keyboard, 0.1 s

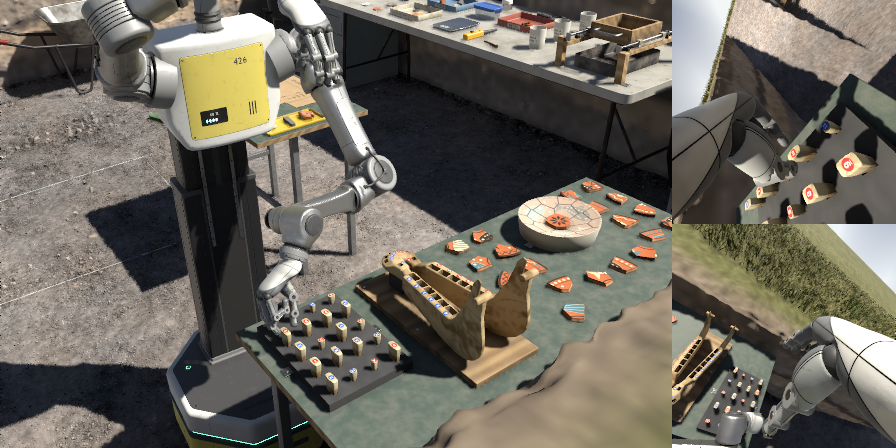R -58 451 1335, 0 100 0, 48 0 -88, 104, tips 9 -10 133, 25 112 135, 7 113 135, -11 113 131. L -163 1002 1224, 24 91 -35, 83 0 56, 13, tips 15 -30 134, 17 -71 136, 7 -47 80, -11 -43 72. Base. Camera 1055, -2 52 85, 100 5 0

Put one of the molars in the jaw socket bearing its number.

L> f5
